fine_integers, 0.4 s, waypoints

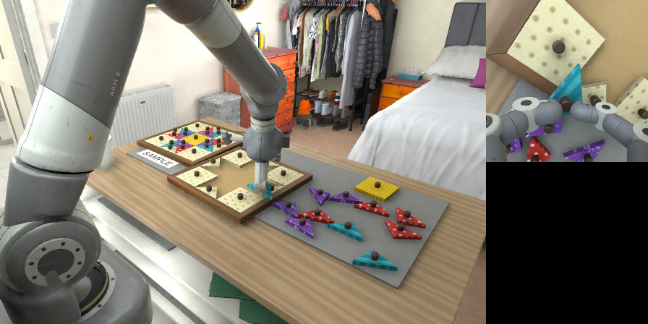R 587 25 77, 13 8 -99, 83 53 16, 8, tips 0 -17 158, 30 115 164, 0 14 160, -30 116 164. Base. Camera -46 -461 533, 67 59 -44, 66 -75 -1
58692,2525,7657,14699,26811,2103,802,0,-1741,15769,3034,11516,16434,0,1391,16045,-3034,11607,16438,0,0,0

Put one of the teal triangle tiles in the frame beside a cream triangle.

61208,7073,7122,14578,26862,2133,0,0,-1566,15689,3034,11493,16454,0,1102,15856,-3034,11576,16423,2,0,4
